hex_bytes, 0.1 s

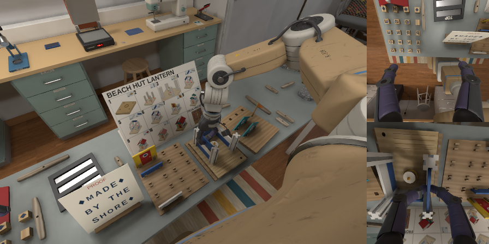R 90 573 410, -3 100 -2, -83 -4 -56, 0, tips 0 -8 145, 0 9 146. L -378 333 43, 0 100 0, 79 0 62, 126, tips 0 75 146, 0 -74 147. Base. Head -38 48. Camera 678, 0 75 67, 100 0 0

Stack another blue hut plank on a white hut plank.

8007FF81E80280C81BFFF8007D381A80083E834800800800800800800000800800800800800800800800800800800
